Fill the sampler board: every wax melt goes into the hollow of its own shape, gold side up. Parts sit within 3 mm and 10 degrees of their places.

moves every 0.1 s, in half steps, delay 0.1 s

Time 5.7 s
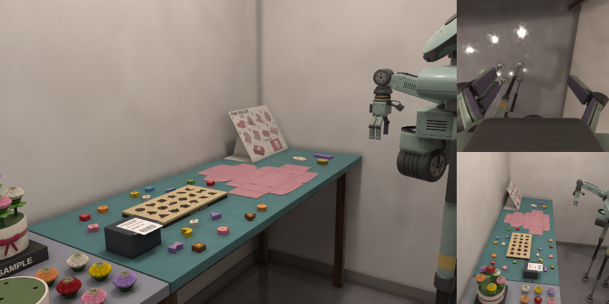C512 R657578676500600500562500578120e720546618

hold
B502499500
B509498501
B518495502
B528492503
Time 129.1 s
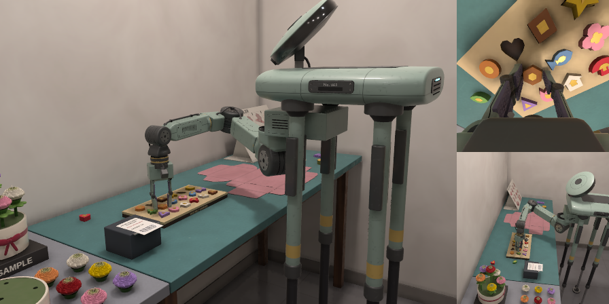C512 R439620601500600500593500536039e501556666

R490462500500498500500e498474490
R476454495500494500505e486478486
R448462491500488500500
R422480486502482500500
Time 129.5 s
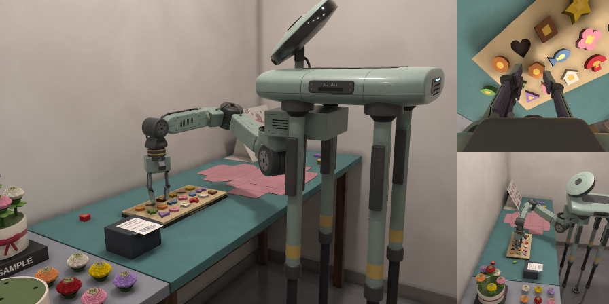C512 R435612600500600499592500538039e501552665

R396494482502474500500
R380498477500466500500
R370500477500460502500e411520432
R370502477500456502500e412520422
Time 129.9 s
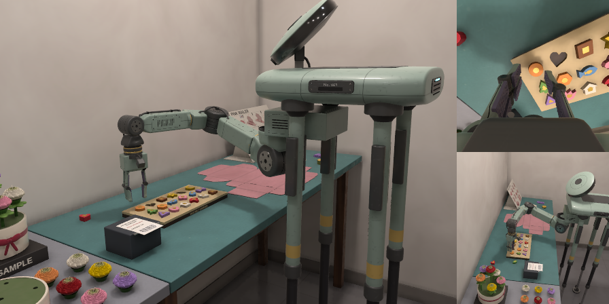C512 R414611596501600500583499556044e486554655

R370500477500456502500e414518412
R370502477500460502500e418518402
R380506477502466504500
R392514482502472504500
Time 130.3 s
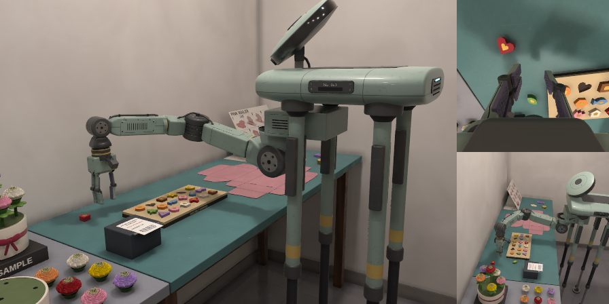C512 R388611592501600499564500577044e468558638

R422526486502482504500
R448536493502488502500
R474532497
R490522498500498502500
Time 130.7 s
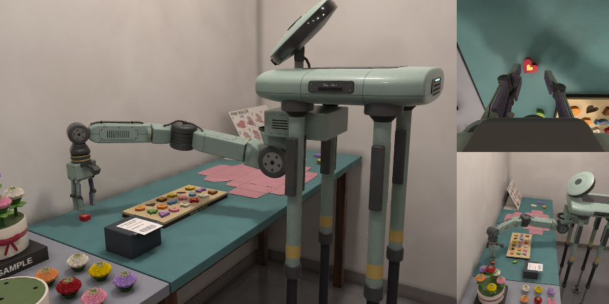C512 R374616589501600500554499584044e458563620

R498510500
hold
hold
hold
R500514500
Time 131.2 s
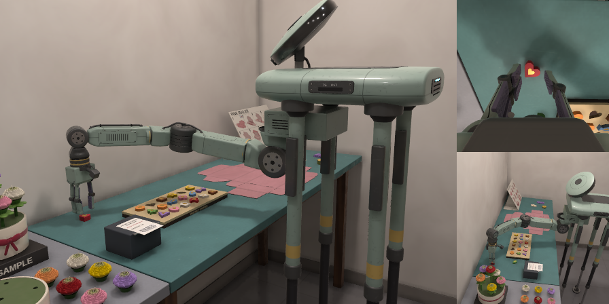C512 R373618589500600500554500584044e458565620

R500526500
R500532500
R500522500500500502485
R500512500
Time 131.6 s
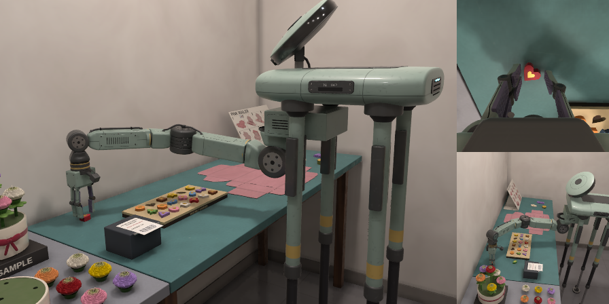C512 R373622589500600500554500584044e457567620

R500504500500500500500
hold
hold
hold
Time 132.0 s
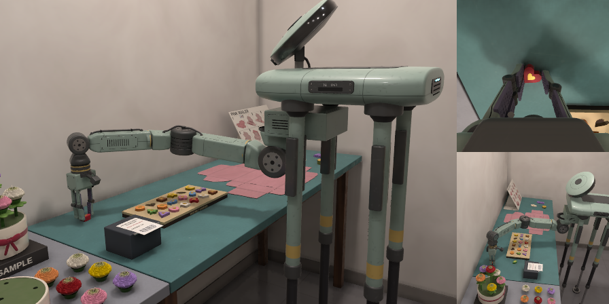C512 R373624589500600500553500585033e458568621

R500498500500500500495
R500488500e502486498
R502472502
R508448504
R520432508500498500500
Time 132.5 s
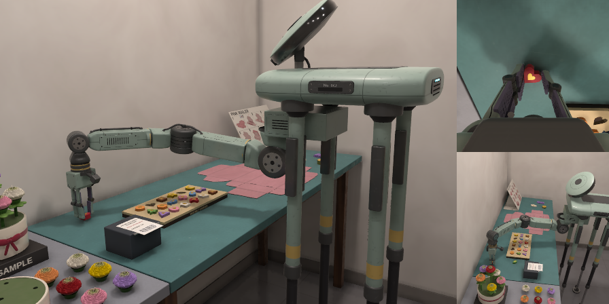C512 R373621589500600500553500585033e458566621

R548438517500494500500
R575452528500488500500e548466583
R603474542500484498500e570474608
R621490549498480498500e584482614
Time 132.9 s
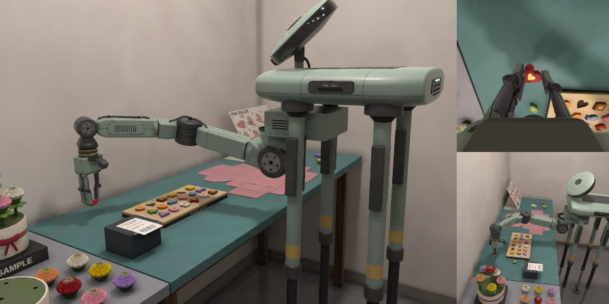C512 R382610592499600501550500587033e464559631

R633502551498478496500e594494612
R633502551498476496500e598496600
R627504547500478496500e598498586
R615508542500482498500e591502570
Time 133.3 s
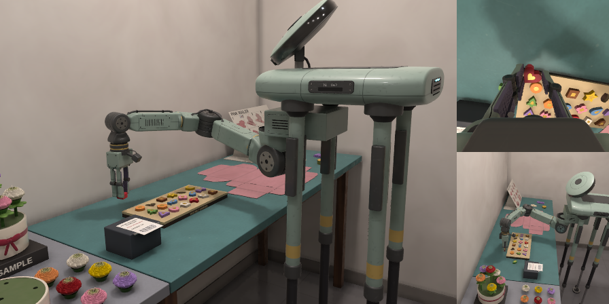C512 R407608602499600500537501593033e482557653

R587520532500488498500
R560532521500492496500
R528532511
R510526504
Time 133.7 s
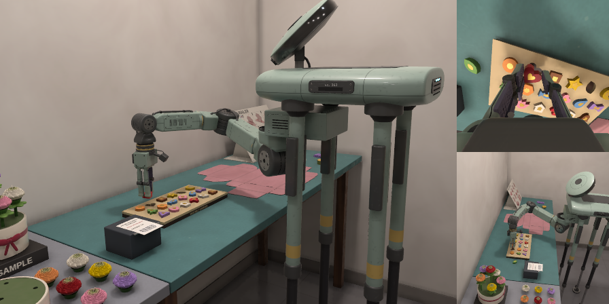C512 R426612609499600500528500596033e497558665

hold
R500506500
hold
hold
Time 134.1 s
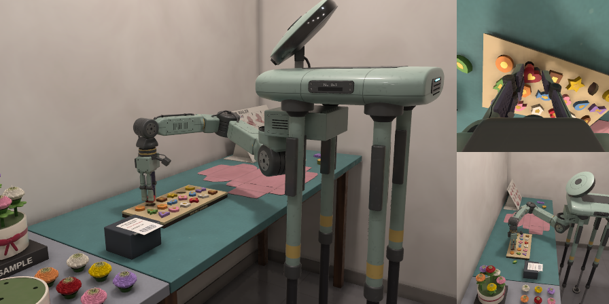C512 R427615610500600500527500596033e498560665

R500506500
R500512500
R500516498
R500514498
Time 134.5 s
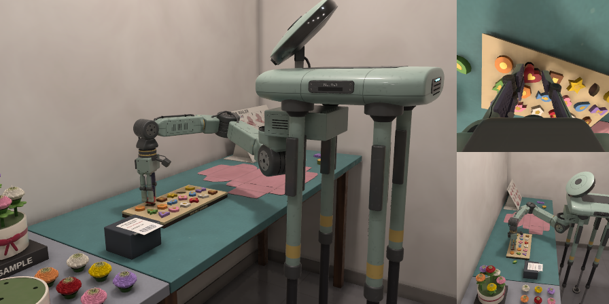C512 R427616610500600500527500596033e498561665

R500514500
R498512500500500502500
R498508500
hold
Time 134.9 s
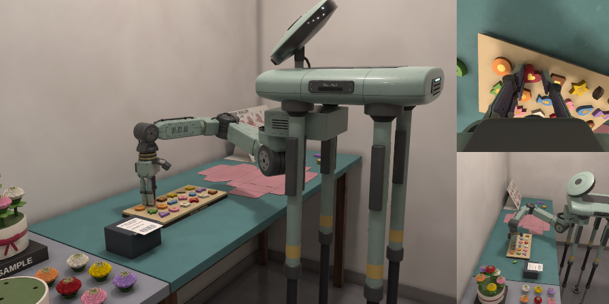C512 R427619610500600500527500596033e497563666

hold
R502504500
R502506500498500500510
R500506500498500500505
hold
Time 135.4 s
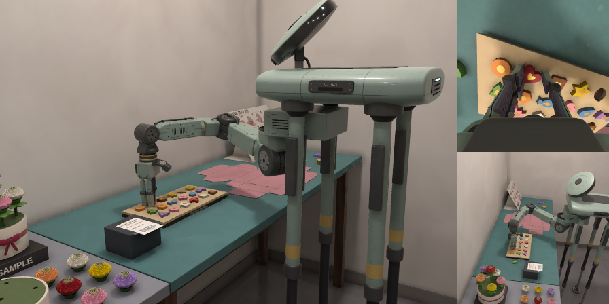C512 R427620610500600500527500596034e498563666

hold
R500500500
R500490500
R500476498e500480496
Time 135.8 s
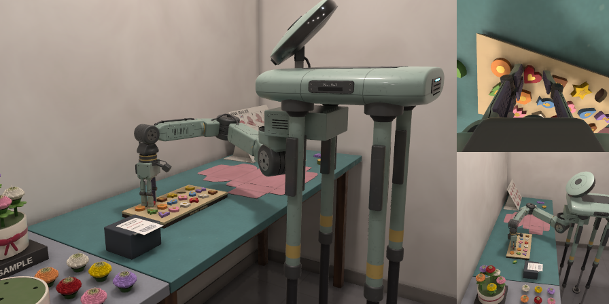C512 R427620610500600499527501596038e498564666

R496460490500498500500
R492452478502494500496
R483462452500488500500
R474480425500480500500
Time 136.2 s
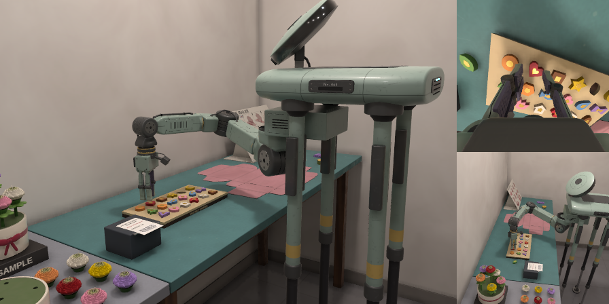C512 R426612607500600500524500597034e496559664

R466492399500472500500e423494442
R460500385500466500500e415496430
R462506385500466500500e420498426
R466512399500472500500e431506433
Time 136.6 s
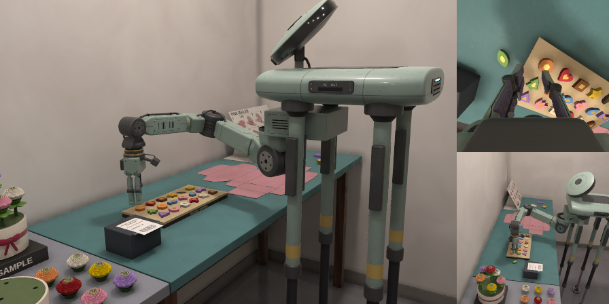C512 R419611586500600500504500600034e482558654

R476524425500480500500e451512449
R483534452500488502500
R492532478498494502500
R498522494
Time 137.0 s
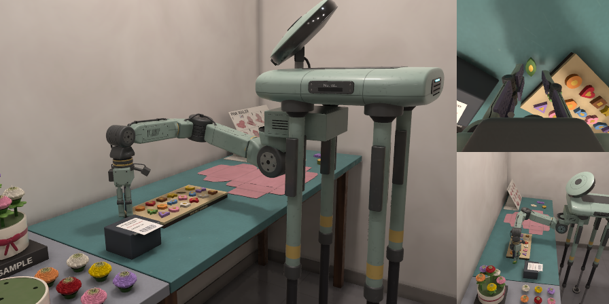C512 R414616572500600500491500600034e471560642

R500510502
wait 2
R500500500
R500502500
R500514500
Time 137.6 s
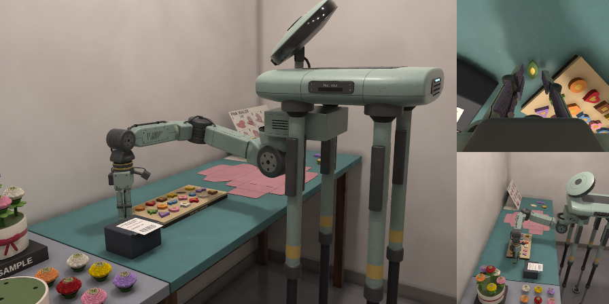C512 R414618572500600500491500600034e471562642

R500526500
R500530500
R500522500502500500485
R500512500
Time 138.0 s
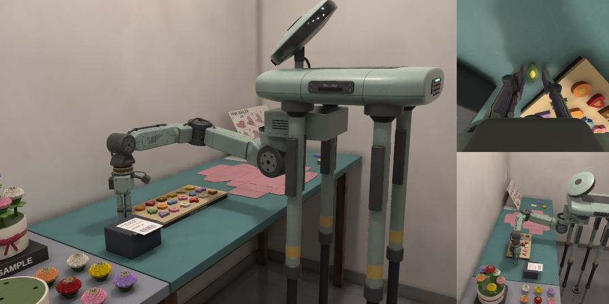C512 R414622572500600499491501600034e471564643

R500504500500500500500
R500500500
hold
hold
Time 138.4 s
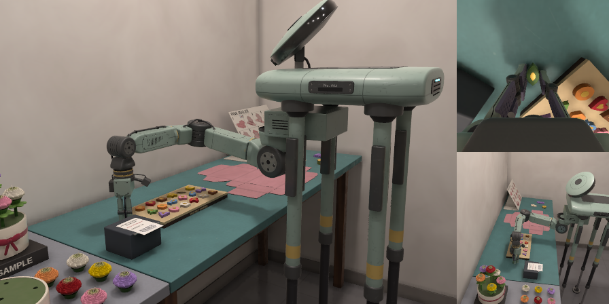C512 R414624572500600500491500600023e470565643

R500498500
R500488500
R500474500e502482498
R504452506e508470502
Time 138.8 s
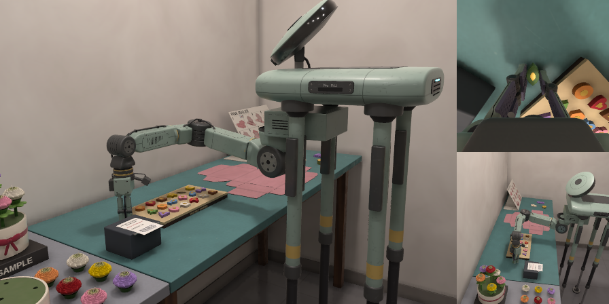C512 R414622572500600500491500600023e470565643

R508436516e516464508
R519438538
R533452563
R546474591500502500500
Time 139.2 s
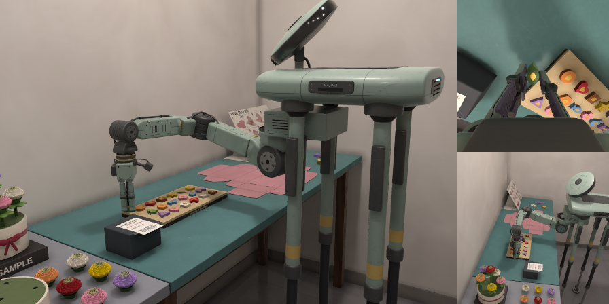C512 R417611577500600500491500600023e474558645

R556488609500504498500e584500578
R561498619500504498500e596502578
R560500617500504498500e601504570
R560502617e603510562
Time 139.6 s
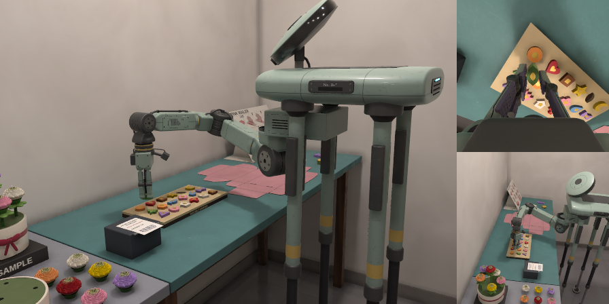C512 R428608599499600500493500600023e490558660

R561502621500504498500e609514556
R561502619e609512546
R561502619502504498500
R558504611
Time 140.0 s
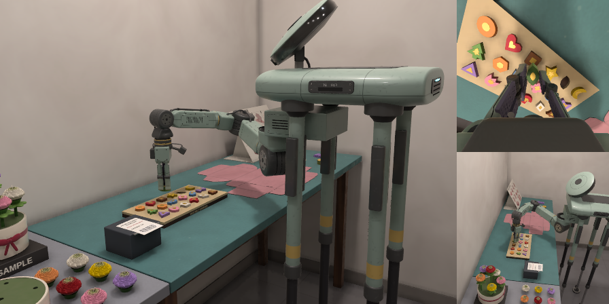C512 R440609624500600499496501600023e512561672

R550508597
R536520573500502500500
R523530547e540518507
R510532522e518510502
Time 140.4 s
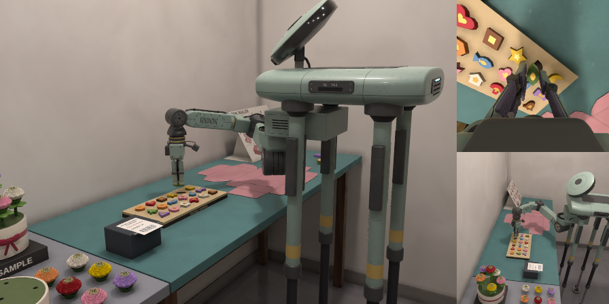C512 R450611642499600499498501600023e530566677

R504522508
R500512500
hold
hold
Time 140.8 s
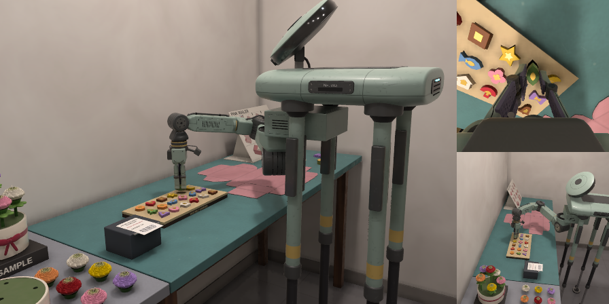C512 R450615643500600500498500600023e533568678

R500500500
hold
R500506500
R500510498
R500514498
